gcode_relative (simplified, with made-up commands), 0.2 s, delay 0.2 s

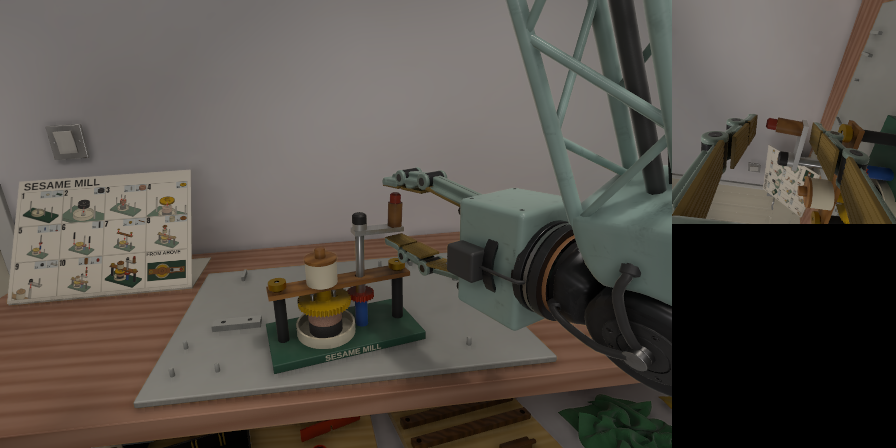R 391 -687 217, 94 34 -1, 0 -2 -100, 82. Base. Camera -128 -547 372, 95 -7 -30, -10 -99 -6

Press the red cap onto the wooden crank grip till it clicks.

G91 G1 X-26.6 Y-9.3 Z1.0 A0.0 B0.0 C0.0 S82.3
